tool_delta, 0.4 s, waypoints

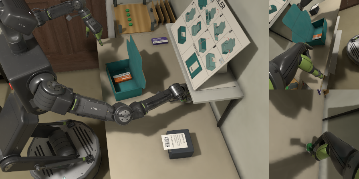R 315 1154 812, 45 89 -9, 18 1 98, 4, tips 15 31 124, 16 56 125, 7 44 64, -10 42 57, -22 41 52. L -218 1034 1146, -1 100 -1, -79 0 61, 72, tips 15 12 123, 15 -106 124, 6 -44 74, -10 -40 66, -21 -39 60. Base. Camera 1184, 2 80 60, 100 -2 0

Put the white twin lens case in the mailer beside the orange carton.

R529438448500500500496t501508498i501493498m500501500r500501499l500501499 L501500500500500500499t500499500i500500500m500500500r500501500l500500500 B500500501
